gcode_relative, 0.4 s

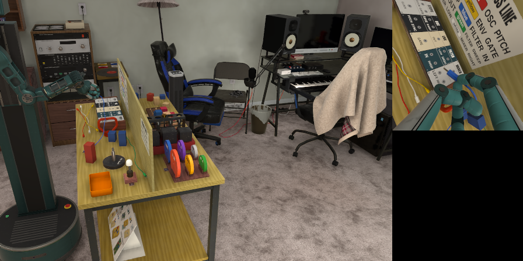R -85 478 1063, -41 63 -66, 75 64 14, 15, tips 0 29 106, 7 4 149, -8 5 149. Base. Camera 1923 485 1792, -85 27 -45, 29 96 3

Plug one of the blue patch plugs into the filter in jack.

G91 G1 X-59.0 Y18.6 Z-52.7 A0.7 B-10.1 C12.4 S0.0
